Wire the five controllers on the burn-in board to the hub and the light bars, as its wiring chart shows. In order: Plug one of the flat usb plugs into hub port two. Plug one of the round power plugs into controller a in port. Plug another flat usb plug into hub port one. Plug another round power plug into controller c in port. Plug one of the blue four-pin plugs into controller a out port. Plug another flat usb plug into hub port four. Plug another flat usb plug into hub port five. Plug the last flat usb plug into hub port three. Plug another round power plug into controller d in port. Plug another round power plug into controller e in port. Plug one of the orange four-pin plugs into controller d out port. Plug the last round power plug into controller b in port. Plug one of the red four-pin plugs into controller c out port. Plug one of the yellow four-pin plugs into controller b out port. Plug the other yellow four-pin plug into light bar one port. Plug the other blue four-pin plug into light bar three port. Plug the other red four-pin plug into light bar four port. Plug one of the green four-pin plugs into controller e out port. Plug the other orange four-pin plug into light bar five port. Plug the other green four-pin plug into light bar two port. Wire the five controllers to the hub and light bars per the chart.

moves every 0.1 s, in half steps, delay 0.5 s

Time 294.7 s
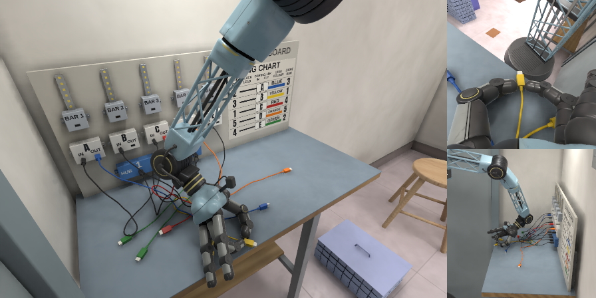C530 R511622345565563458457486411011t500481658i530624657m500515660r470624657e532484361

R498492500i500496503m500495499
R496484502t500503499m500494499r500498501
R496476502500498500500t500504498i500496503m500494497r500495504
R492468502500492500500t500505498i500494505m500493496
R490460502500482500500i500493505m500492496r500494505
R488452502500468500500t500506497i500493505m500491495r500493505
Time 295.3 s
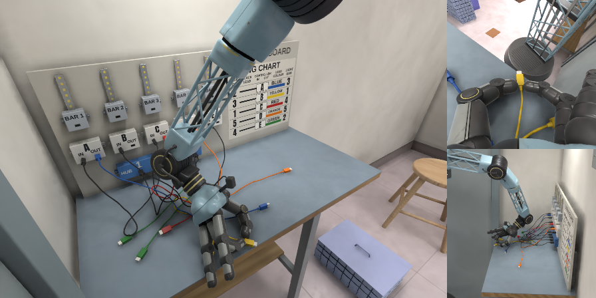C530 R511622345565563458457486411009t500482657i530623658m500514659r470623658e532484361

R486442502500454500500t500507497i500494504m500490495r500492505
R484436502500446498500i500495503r500493504
R484434502502442498500t500508496i500496503m500489494r500495503
R486432502502440500500m500488493
R486432504500438500500t500508495i500499501m500487493r500499501
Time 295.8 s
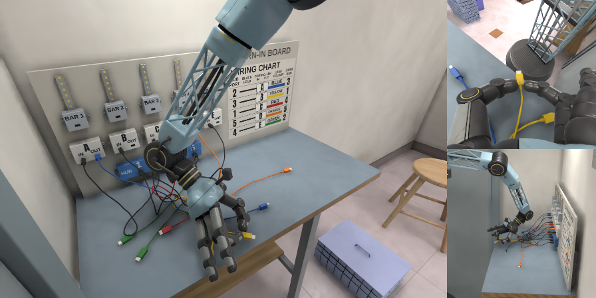C530 R509615345568563462463485408008t500482658i530615665m500513660r470616664e530478361

R484432504500440498500t500509495m500486492r500501500
R480436506502440498500i500501499
R470444514502440500500t500510494i500502498m500485491r500501499
R460454524502442500500m500484491r500501499
R442468538502444500500t500511494
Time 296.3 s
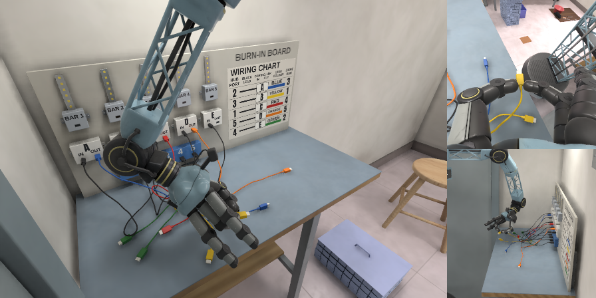C530 R506598347577563499510486402008t500482658i530608670m500513660r470607669e519459352

R426482548502444500500t500511493m500483490
R416490554502444502500
R412494558502444504500t500512493i500499501m500482489r500499501
R410494562500444504500
R410492562500442504500t500513492i500498501m500480488r500498501
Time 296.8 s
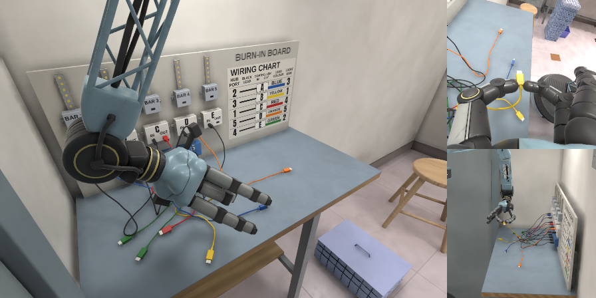C530 R500584350568564536556486418008t500482658i530608669m500513660r470608669e511440341

R412492564500442504500
R414494564500442504500t500514491i500498501m500479487r500498501
R412494564500444506500
R412494566500444506500t500515491i500498501m500478486r500498501
R416496564498446504500
